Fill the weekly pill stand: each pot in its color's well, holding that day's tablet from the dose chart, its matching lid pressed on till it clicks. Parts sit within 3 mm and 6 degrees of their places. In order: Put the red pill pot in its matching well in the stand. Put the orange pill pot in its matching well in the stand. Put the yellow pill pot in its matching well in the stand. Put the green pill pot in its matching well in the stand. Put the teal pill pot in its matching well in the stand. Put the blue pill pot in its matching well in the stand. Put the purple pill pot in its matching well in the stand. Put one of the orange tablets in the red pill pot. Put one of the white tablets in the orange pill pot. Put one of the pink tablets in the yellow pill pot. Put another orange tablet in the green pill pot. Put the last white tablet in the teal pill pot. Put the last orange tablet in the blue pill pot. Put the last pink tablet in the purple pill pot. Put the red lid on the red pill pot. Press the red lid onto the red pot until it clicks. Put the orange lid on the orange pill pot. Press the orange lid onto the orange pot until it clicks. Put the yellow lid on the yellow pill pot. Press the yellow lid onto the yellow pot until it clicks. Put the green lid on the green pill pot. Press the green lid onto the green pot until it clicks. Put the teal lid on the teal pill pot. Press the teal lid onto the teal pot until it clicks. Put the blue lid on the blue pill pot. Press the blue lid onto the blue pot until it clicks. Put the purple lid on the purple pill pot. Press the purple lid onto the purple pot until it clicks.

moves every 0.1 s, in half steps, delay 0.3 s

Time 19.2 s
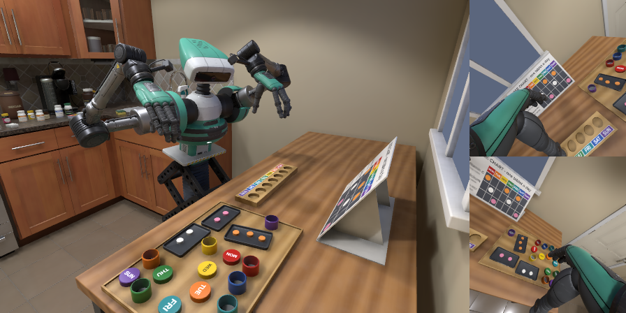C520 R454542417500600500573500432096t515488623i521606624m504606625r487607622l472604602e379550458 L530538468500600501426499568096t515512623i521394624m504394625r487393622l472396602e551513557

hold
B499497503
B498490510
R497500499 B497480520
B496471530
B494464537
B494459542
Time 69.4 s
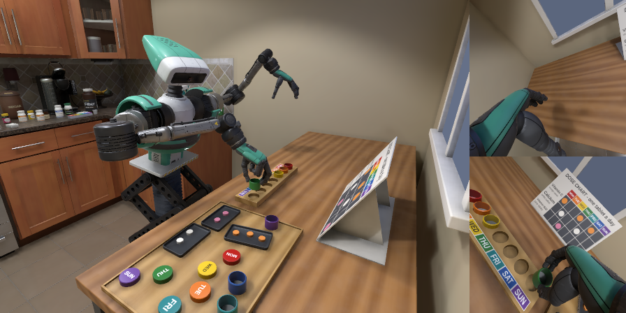C520 R521593454500600500597500477033t515523624i524570626m506572625r490543556l478542551e426544407 L565538584500600500400500501096t515512623i521394624m504394625r487393622l472396602e501541639

R554504582
R541504566
R526502545
R514500522
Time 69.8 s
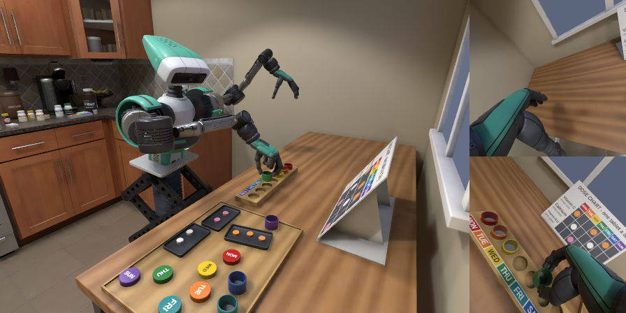C520 R534594474500600500597500477033t515523624i524570626m506572625r490543556l478542551e448542416 L565538584500600500400500501096t515512623i521394624m504394625r487393622l472396602e501541639

hold
hold
hold
hold
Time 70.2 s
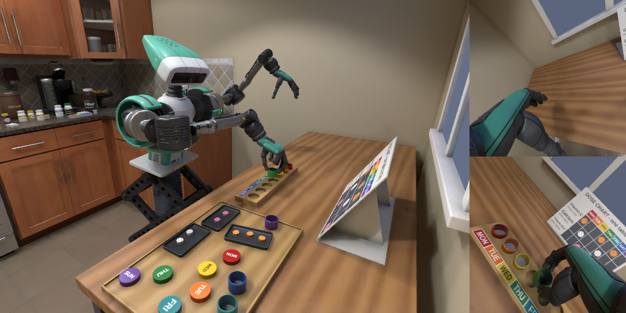C520 R539595482500600500597500477033t515523624i524570626m506572625r490543556l478542551e459543423 L565538584500600500400500501096t515512623i521394624m504394625r487393622l472396602e501541639

hold
hold
R502508511
R504518518
R504524514
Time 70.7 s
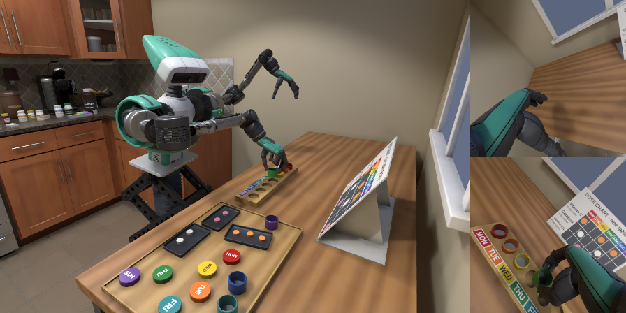C520 R539595482501600500597499477033t515523624i524570626m506572625r490543556l478542551e458543423 L565538584500600500400500501096t515512623i521394624m504394625r487393622l472396602e501541639

R500524504
R500522500
R500520500
R500516500
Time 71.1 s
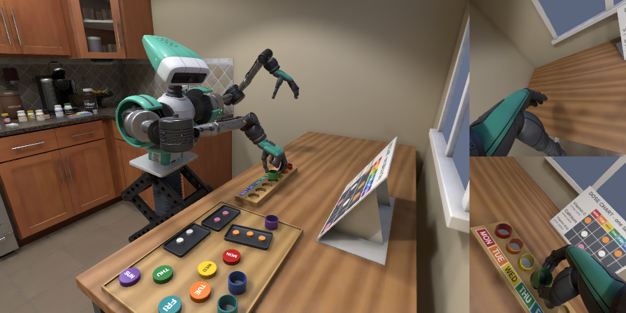C520 R540599485500600500597499477033t515523624i524570626m506572625r490543556l478542551e460544424 L565538584500600500400500501096t515512623i521394624m504394625r487393622l472396602e501541639

R500512500t501510498i499495499m500495499e500498500
R500508500t500503500i500498500m500498500
Rt500499500i500501500m500501500
Rt500499500i500501500m500501500
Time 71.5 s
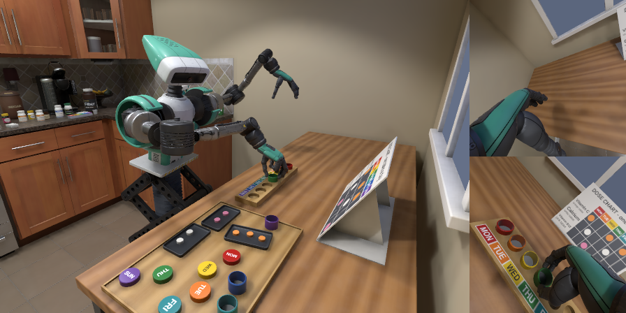C520 R540603484501600500597499477033t515523624i524570626m506572625r490543556l478542551e461547424 L565538584500600500400500501096t515512623i521394624m504394625r487393622l472396602e501541639

Rt500499500i500502500m500502500
Rt500498500i500503500m500503500
R498500501t500494500i500507500m500506500r500499501l500499501
Rt500493500i500508500m500506500r500499502
Ri500505500m500504500r500498506l501498505
Rr500499504l501499503
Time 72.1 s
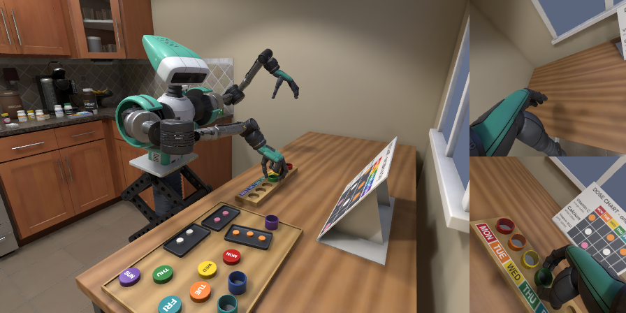C520 R540604484501600500597499477038t515521624i524573626m506574625r490543556l478542551e461546424 L565538584500600500400500501096t515512623i521394624m504394625r487393622l472396602e501541639

R499484498l501499506
R499456498r500498503
R493440478500502500500r500498503l500499504
R483444442r500499503l500500502
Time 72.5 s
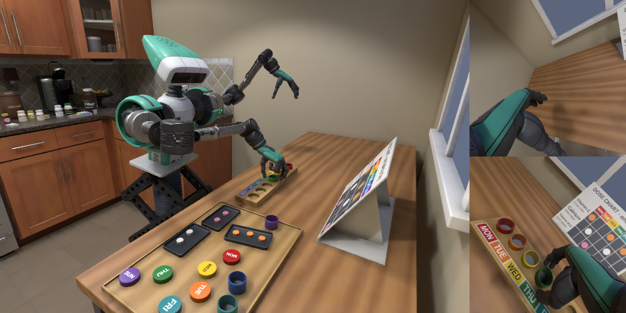C520 R540604485501600500597499477051t515514624i524580626m506580625r490541561l479540555e461546424 L565538584500600500400500501096t515512623i521394624m504394625r487393622l472396602e501541639

R474460413500502500500t500502500i500499500m500499500r500501503e431484451
R470482396500502500500t500506499i499497499m500497499r500501501l501500500e421492450
R470496392500502500500t500502500i500497500m500498500r500501502e417504455
R468500393500504500500t500503500i500498500m500498500r500500501e416510461
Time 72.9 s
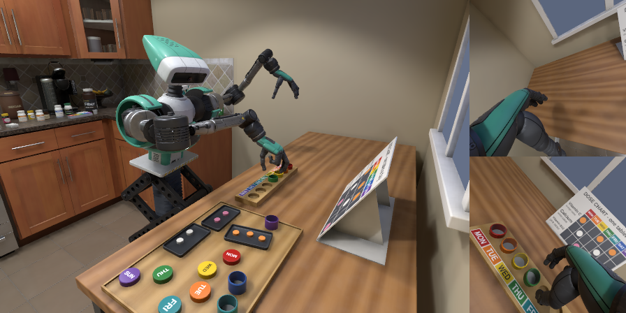C520 R538594479501600500597499476051t515514624i524580626m506580625r490539564l478539559e456542421 L565538584500600500400500501096t515512623i521394624m504394625r487393622l472396602e501541639

R468500393t500507500i500496500m500496500r500500499l500500498e420506470
R468500393498504501500t500499500i500500499m500499500r500500501l500500501
R468498393500506500500t500498500i500501500r500500501l500500501
R468502393501506502500r500500501
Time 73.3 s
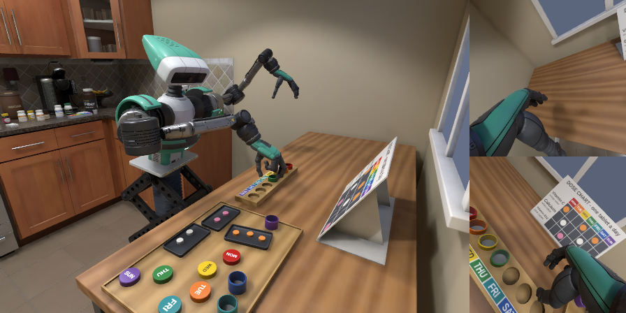C520 R531591456501600500597499474045t515517624i524577626m506578625r490540566l479539559e438542411 L565538584500600500400500501096t515512623i521394624m504394625r487393622l472396602e501541639

R470502392
R470500392498504501500
R468500393498506501500
R468502393500506500500e455500500
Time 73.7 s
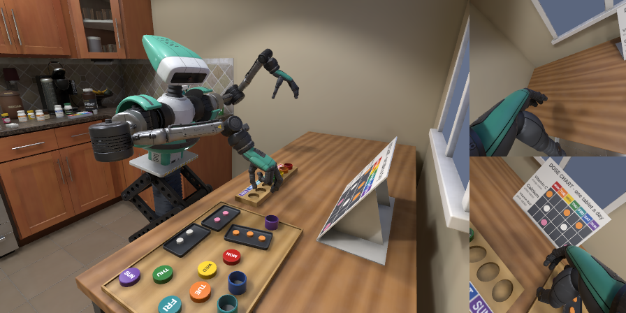C520 R524591432501600500596499470044t515518624i524577625m506576625r490540566l479539560e421545407 L565538584500600500400500501096t515512623i521394624m504394625r487393622l472396602e501541639

R468504393500504500500e456498502
R468504393500504500500
R468504393500506500500
R468506393
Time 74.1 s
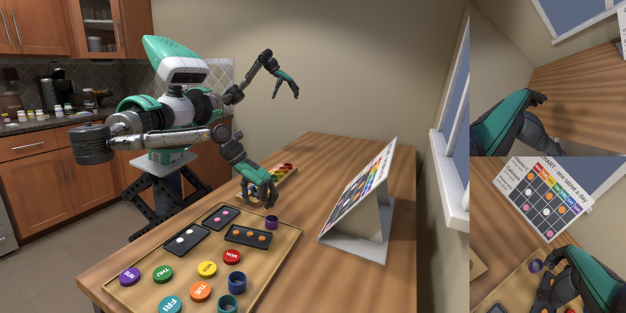C520 R517592409500600500594500467045t515517624i524577625m506577625r490540566l479539560e409546406 L565538584500600500400500501096t515512623i521394624m504394625r487393622l472396602e501541639

R469506394500504500500
R469506394500504500500
R469506394500504500500
R469506394
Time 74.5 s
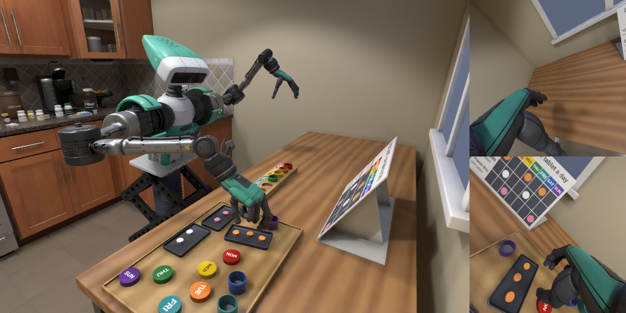C520 R509593382500600500593500464045t515517624i524577625m506577625r490540566l479539560e403547407 L565538584500600500400500501096t515512623i521394624m504394625r487393622l472396602e501541639

R470506396497504499500
R471506398e531496497
R475506412
R482502433
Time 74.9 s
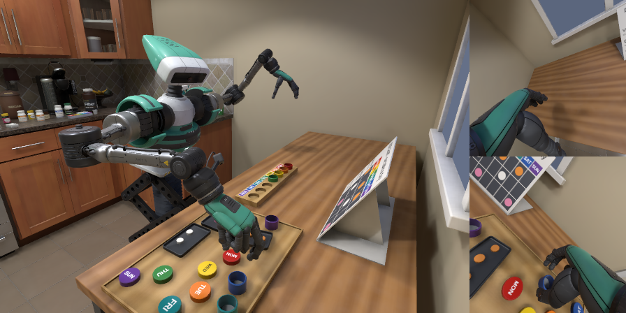C520 R503594362500600501592500462045t515517624i524577625m506577625r490540566l479539560e405548406 L565538584500600500400500501096t515512623i521394624m504394625r487393622l472396602e501541639

R487504461500502500500
R495500484
hold
hold
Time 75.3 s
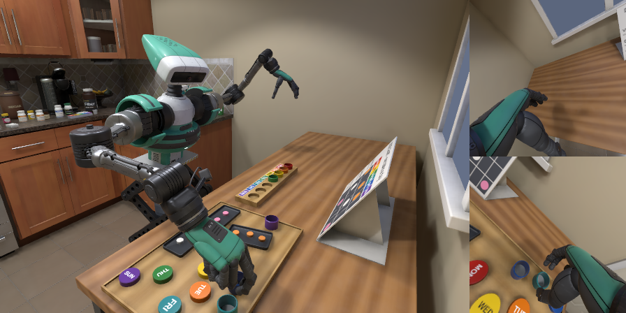C520 R497596343500600500592500461045t515517624i524577625m506577625r490540566l479539560e412548406 L565538584500600500400500501096t515512623i521394624m504394625r487393622l472396602e500540640

hold
hold
hold
hold
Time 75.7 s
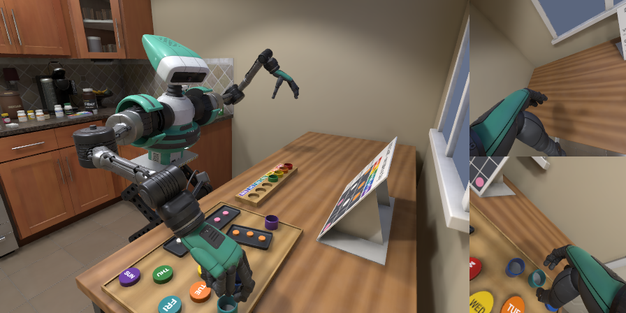C520 R496596341500600500592500460045t515517624i524577625m506577625r490540566l479539560e413548406 L565538584500600500400500501096t515512623i521394624m504394625r487393622l472396602e500540640

R502514499
R504528500
R503534501
R502530499t500503500i500497500m500498500
R500522500t500509500i500491500m500492500
R500512500t500512500i500488500m500488500
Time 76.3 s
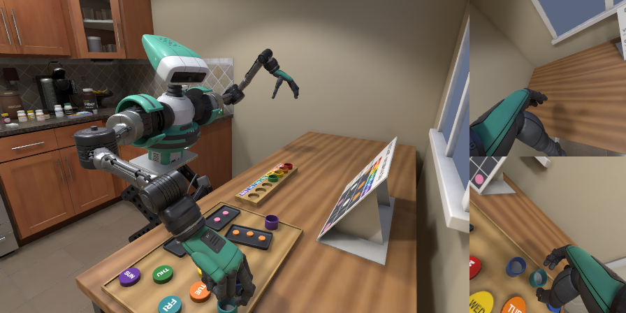C520 R497599341500600500592500460045t515517624i524577625m506577625r490540566l479539560e413549406 L565538584500600500400500501096t515512623i521394624m504394625r487393622l472396602e500540640

R498506501t500503500i500499500m500499500
Rt500507498i499499499m500499499r500500498l500500498
Rt501513497i499497499m500496498r500500497
Rt501513497i499494499m500494498r500500497l501500497
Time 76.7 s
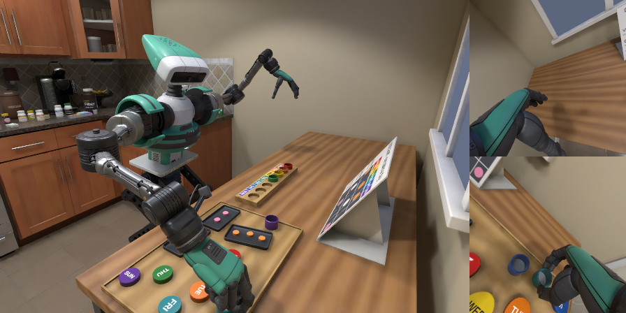C520 R497604341500600500592500460033t515522625i524570626m507571626r490540566l479539560e414550406 L565538584500600500400500501096t515512623i521394624m504394625r487393622l472396602e500540640

R500498500t501513497i499493498m500492498r500500497l501501497
R501474502t501513497i499492498r500500497
R502448511r500500497l500500498
R509438541t501514497i500494499r500500497l500500498
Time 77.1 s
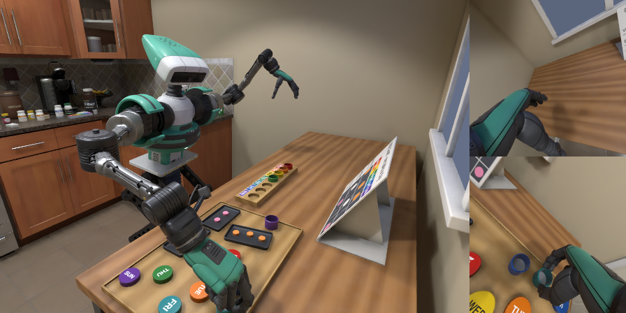C520 R497604341500600500592500460033t515524624i524571626m507572625r490540563l479539557e414550406 L565538584500600500400500501096t515512623i521394624m504394625r487393622l472396602e500540640

R517442572
R522462592r500501497l500501498
R526484602
R527496606501500502500
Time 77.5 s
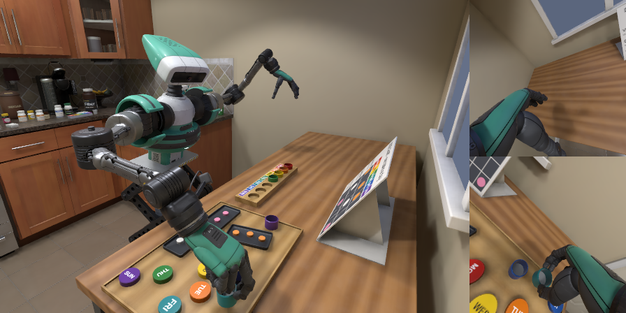C520 R498596345500600500592500460032t515523624i524570625m507571625r490540560l479540555e411548406 L565538584500600500400500501096t515512623i521394624m504394625r487393622l472396602e500540640

R527500606i499494499m499493498r499501498l500501498e484492501
R527500606
R527500606
R525500607r500502499
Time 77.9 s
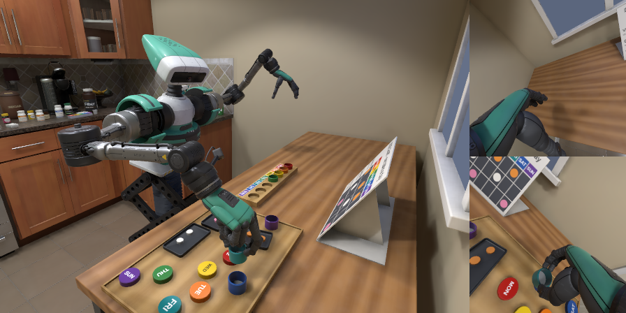C520 R504591366500600500592500460032t515524624i524570625m507571625r490541558l479541553e403547407 L565538584500600500400500501096t515512623i521394624m504394625r487393622l472396602e500540640

R527500606500500500500
R527502606
R527504606
R527504606e541492498
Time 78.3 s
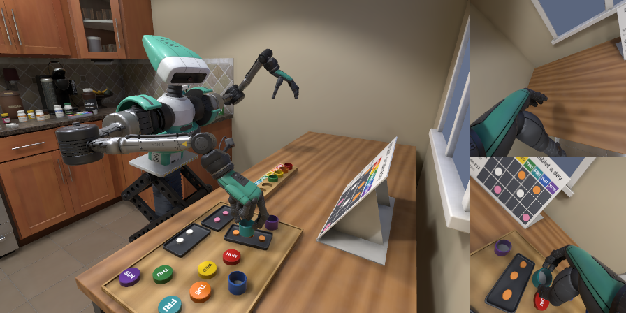C520 R510591389500600500592500460032t515524624i524570625m506571625r490542556l478542551e403546407 L565538584500600500400500501096t515512623i521394624m504394625r487393622l472396602e501541639

R527504606e547488499
R527504606e552490500
R527504606e559492503
R527506606e572494509
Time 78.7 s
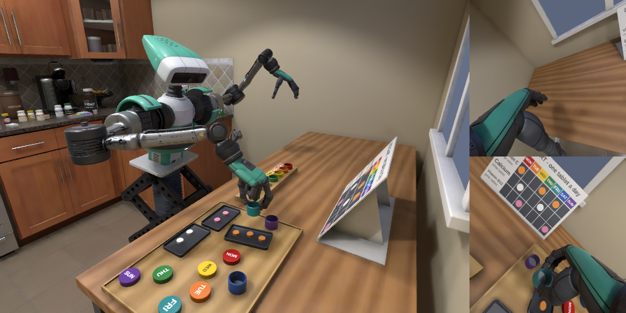C520 R516592413500600500591500460032t515524624i524570625m506571625r490543556l478542551e409545406 L565538584500600500400500501096t515512623i521394624m504394625r487393622l472396602e501541639

R527506606e574492513
R527508606e580494518
R527506606e584494525
R527504603e582496529
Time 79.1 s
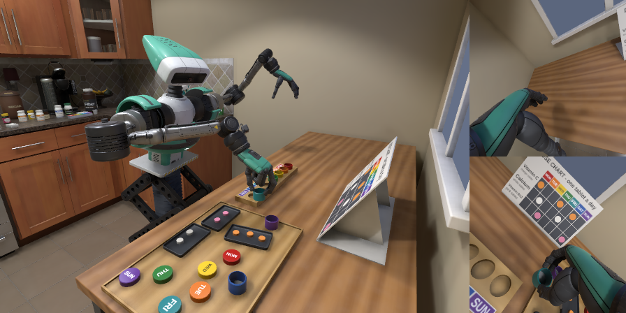C520 R522592436500600500592500460032t515524624i524570625m506571625r490543556l478542551e423544407 L565538584500600500400500501096t515512623i521394624m504394625r487393622l472396602e501541639

R523504597e579494535
R517504576
R512502554
R507500526
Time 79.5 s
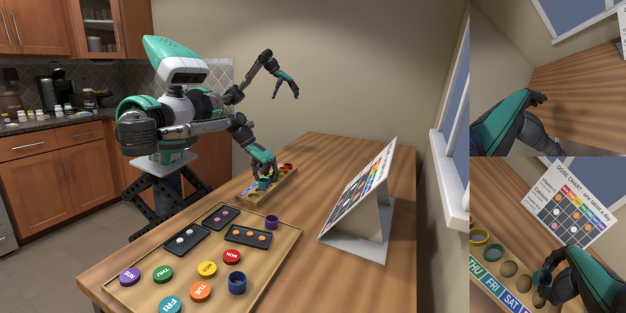C520 R528594459500600500592500460032t515524624i524570625m506571625r490543556l478542551e441542412 L565538584500600500400500501096t515512623i521394624m504394625r487393622l472396602e501541639

R503500508
hold
hold
hold
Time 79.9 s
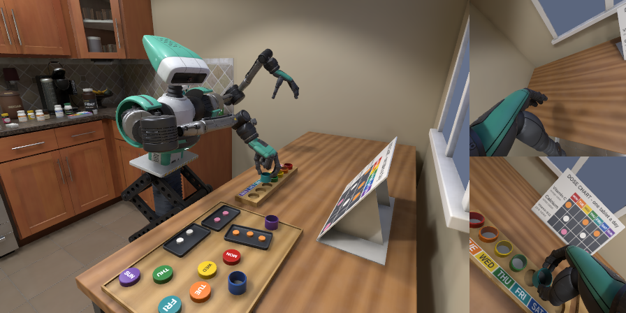C520 R531595471500600500592500460032t515524624i524570625m506571625r490543556l478542551e451542417 L565538584500600500400500501096t515512623i521394624m504394625r487393622l472396602e501541639

hold
hold
R505508508500500504500
R512518519501500506500
R510522515
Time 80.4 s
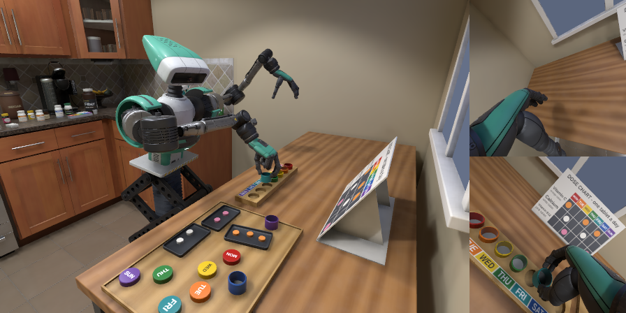C520 R531595471500600500592500460032t515524624i524570625m506571625r490543556l478542551e451542417 L565538584500600500400500501096t515512623i521394624m504394625r487393622l472396602e501541639

R503522505
R499522498
R499520498
R500516500
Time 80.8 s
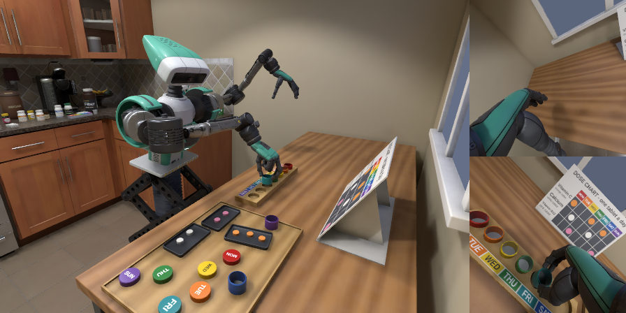C520 R533599474497600500592503460032t515524624i524570625m506571625r490543556l478542551e454543419 L565538584500600500400500501096t515512623i521394624m504394625r487393622l472396602e501541639

R500512500t500510498i499495499m500495499
R500508500t500504500i500498500m500498500
Rt500499500i500501500m500501500
Rt500499500m500501500
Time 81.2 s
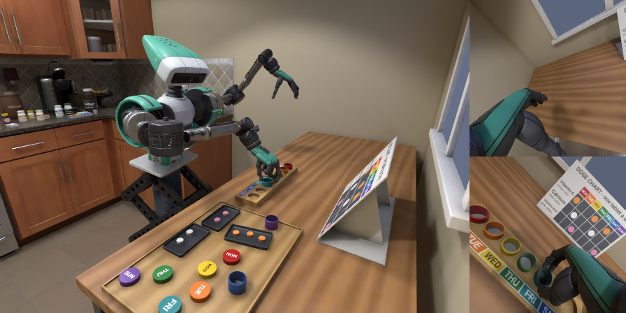C520 R533603474497600500592503460032t515524624i524570625m506571625r490543556l478542551e454545419 L565538584500600500400500501096t515512623i521394624m504394625r487393622l472396602e501541639

Rt500499500i500502500m500502500
Rt500498500i500503500m500503500
Rt500494500i500506500m500506500r500499501l500499501
Rt500493500i500507500m500506500r500499502
Rr500498506l501498505
Rr500499504l501499504
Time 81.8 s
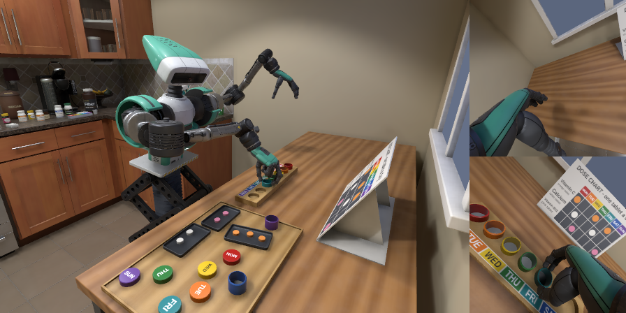C520 R533604474497600500592503460037t515521624i524572625m506574625r490543556l478542551e454546419 L565538584500600500400500501096t515512623i521394624m504394625r487393622l472396602e501541639

Rl501498504
R499478498r500498503l500500504
R497452495r500498503l500500504e494474499
R489444467r500499503e472470485
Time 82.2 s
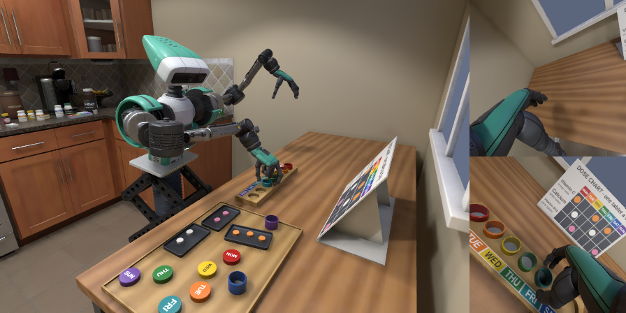C520 R533604474497600500592503460050t515514624i524579625m506580625r490541560l479540555e454546419 L565538584500600500400500501096t515512623i521394624m504394625r487393622l472396602e501541639

R481452432t500502500i500498500m500498500r500501503e445480469
R475470407t500504500e425494460
R475490396t500501500i500499500m500499500e419504461
R473498394t500503500i500498500m500498500
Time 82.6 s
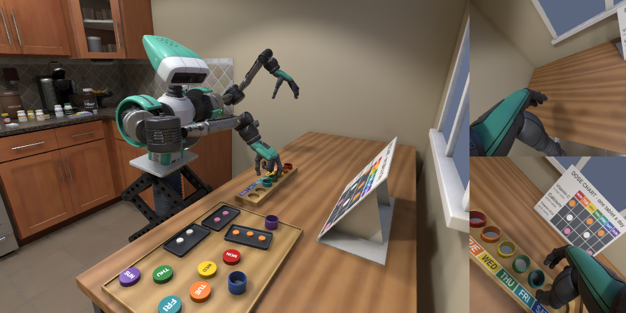C520 R532596471497600500592502460051t515514624i524579625m506580625r490539564l478539559e451542418 L565538584500600500400500501096t515512623i521394624m504394625r487393622l472396602e501541639

R472500395t500501500i500499500m500499500
R472500395499500498500
R473500394t500499500
R473500394e433506490
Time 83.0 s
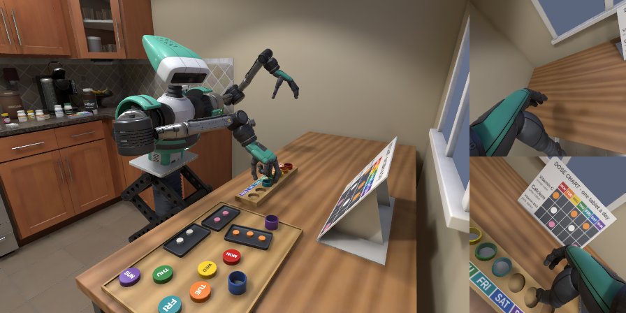C520 R526592449498600501592503460047t515516625i524578625m506578625r490540566l478539560e434542410 L565538584500600500400500501096t515512623i521394624m504394625r487393622l472396602e501541639

R472502395e437504494
R472502395e447504498
R473502394499500498500e451502500
R472504395
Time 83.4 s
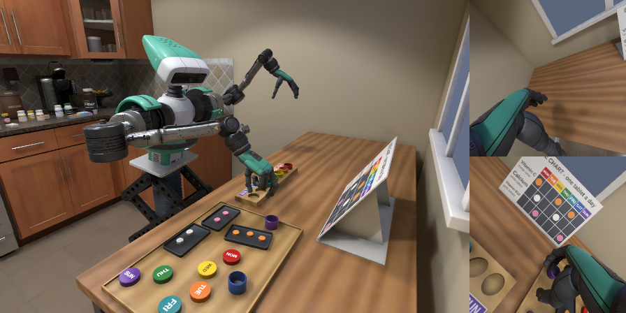C520 R519592423498600501592502460045t515517625i524577625m506577625r490540566l478539560e414545406 L565538584500600500400500501096t515512623i521394624m504394625r487393622l472396602e501541639

R472504395
R473506397
R475506396
R473506394499500498500
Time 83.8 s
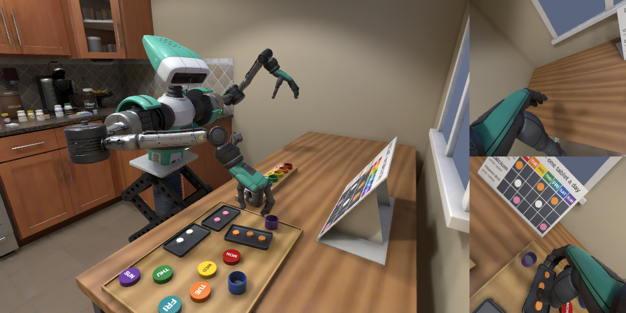C520 R514593403499600500592501460046t515516625i524577625m506577625r490540566l478539560e407545406 L565538584500600500400500501096t515512623i521394624m504394625r487393622l472396602e501541639

R472506395
R472506399
R475504404
R482504422499500498500
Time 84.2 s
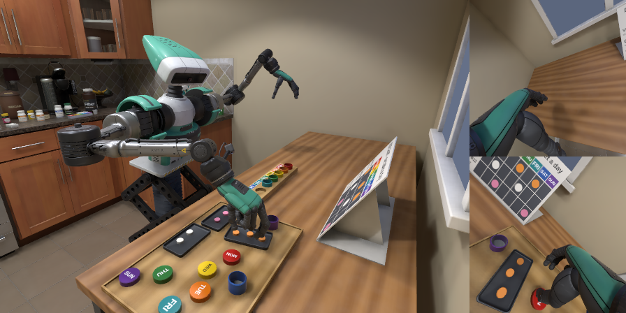C520 R508594380499600500592501460046t515516625i524577625m506577625r490540566l478539560e403547406 L565538584500600500400500501096t515512623i521394624m504394625r487393622l472396602e501541639

R485504443
R491500468
R496498490500500500500
R500500500
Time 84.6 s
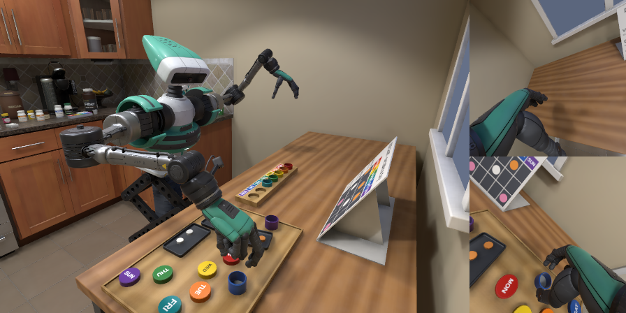C520 R502596360500600500592500460046t515516625i524577625m506577625r490540566l478539560e405548406 L565538584500600500400500501096t515512623i521394624m504394625r487393622l472396602e501541639

hold
hold
hold
hold
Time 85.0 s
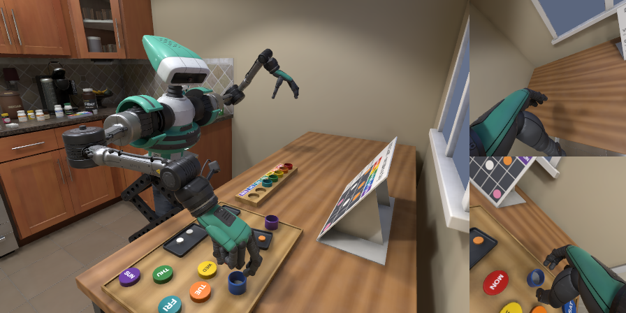C520 R501596355500600500592500460046t515516625i524577625m506577625r490540566l478539560e406548406 L565538584500600500400500501096t515512623i521394624m504394625r487393622l472396602e501541639

R502514503
R506528506e504498500
R505534504
R503528501t500503500i500497500m500497500
R498526501t500509500i500491500m500492500
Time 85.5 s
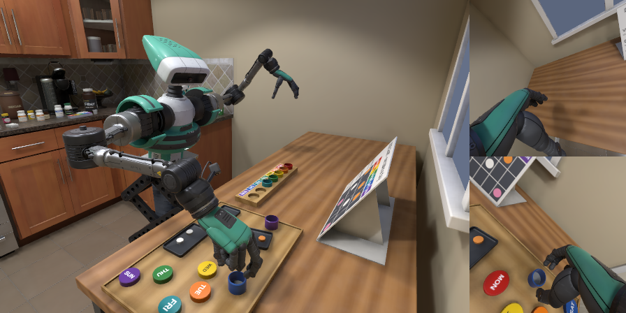C520 R502598356500600500592500460046t515516625i524577625m506577625r490540566l478539560e406548406 L565538584500600500400500501096t515512623i521394624m504394625r487393622l472396602e501541639

R500514500t500512500i500488500m500488500
Rt500503500i500499500m500499500
Rt501507498i499499499m500499499r500500499l501500499
Rt501513497i499497499m500497498r500500497l501500497
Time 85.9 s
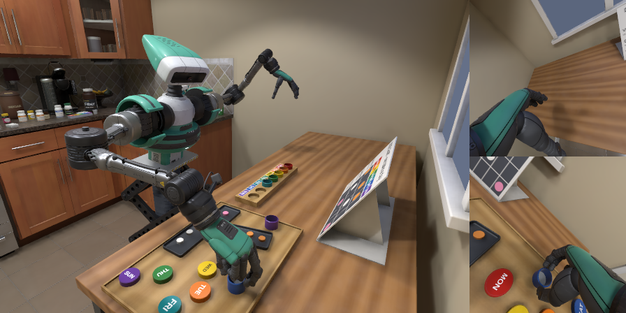C520 R502604356500600500592500460036t515521625i524571626m506572625r490540566l478539560e407549406 L565538584500600500400500501096t515512623i521394624m504394625r487393622l472396602e501541640

Rt501514497i499494499m500494498
R500496500t501514497i499492498m500492498r500500497
R499476503i499491498r500500497l501500498
R502450511m500492498l501500498
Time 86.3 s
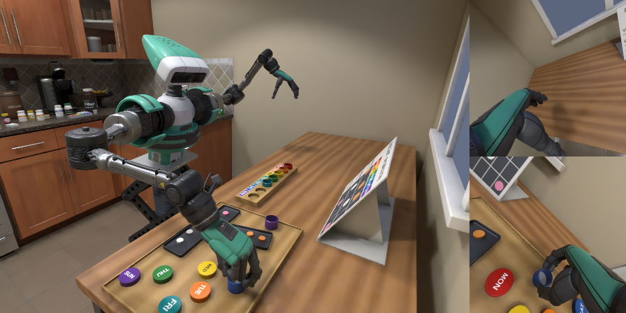C520 R502604356500600500592500460033t515523624i524571625m506572625r490540564l479539558e407549406 L565538584500600500400500501096t515512623i521394624m504394625r487393622l472396602e501541640

R507440541r500500497l500500498
R513446570i499493499r500500497l500500498
R517466591
R520484599r500501498l500501498
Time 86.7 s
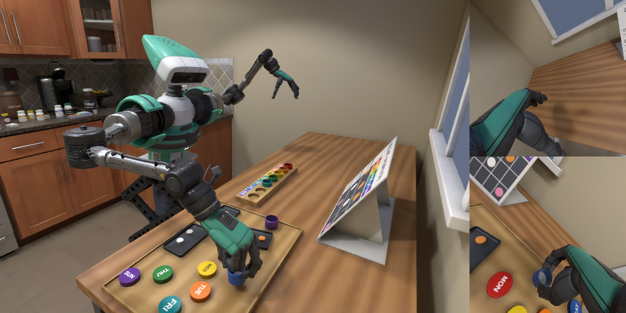C520 R503596360500600500592500460032t515523624i524570625m506571625r490540560l479539555e405547406 L565538584500600500400500501096t515512623i521394624m504394625r487393622l472396602e501541640

R520498603
R520502603
R521500605r499501499l500501499
R521500605500500500500e515492498
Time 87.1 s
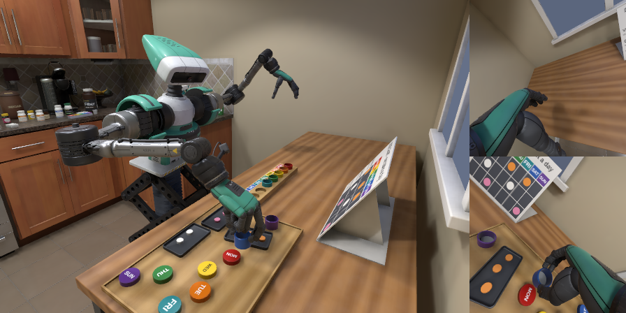C520 R507591378500600500592500460032t515523624i524570626m506571625r491540558l479540553e402547407 L565538584500600500400500501096t515512623i521394624m504394625r487393622l472396602e501541640

R520502603e522490498
R522502602r500501499l500501499e534492498
R520504603501500502500
R521502605
